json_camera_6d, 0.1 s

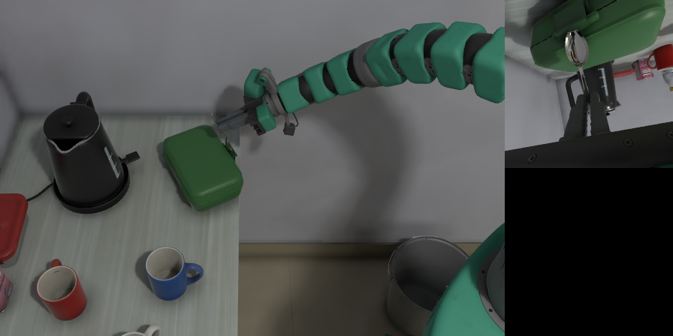R -68 -100 1280, -89 36 27, 13 77 -62, 7. Camera 1083, 0 -63 -78
{"arm": {"position": [-0.068, -0.100, 1.280], "rotation": [0.435, 0.519, 0.736, 0.129, 0.773, -0.621], "gripper": 0.007}}

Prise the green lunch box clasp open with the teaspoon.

{"arm": {"position": [-0.069, -0.100, 1.280], "rotation": [0.435, 0.519, 0.736, 0.127, 0.774, -0.621], "gripper": 0.000}}
